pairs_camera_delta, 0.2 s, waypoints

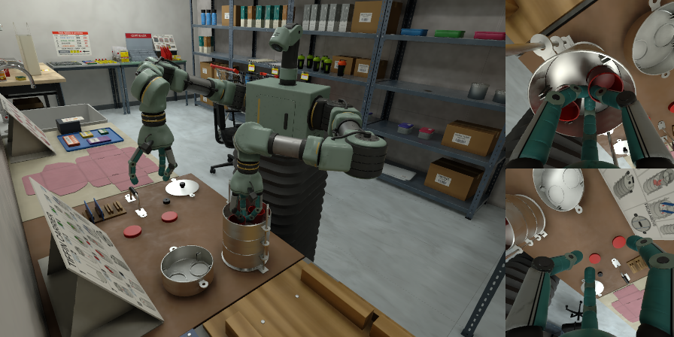R -262 17 842, -4 90 43, -88 -24 41, 54, tips 0 -21 147, 58 34 147, -15 9 147. L -25 140 867, -7 91 40, -76 21 -62, 1, tips 0 9 146, 7 -4 146, -7 -4 146. Base. Camera 1499, 4 -90 -43

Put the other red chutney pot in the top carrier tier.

R: position x=-4 y=+23 z=+52 rotation rx=+0.0 ry=+0.1 rz=-0.1 grip=-1 index index_x=+0 index_y=+0 index_z=+0 middle middle_x=+0 middle_y=+0 middle_z=+0 | L: position x=+1 y=+0 z=-1 grip=+1 thumb thumb_x=+0 thumb_y=+2 thumb_z=+0 index index_x=+1 index_y=-1 index_z=+0 middle middle_x=-1 middle_y=-1 middle_z=+0 | base forward=+0 left=+0 turn_left=+0.0
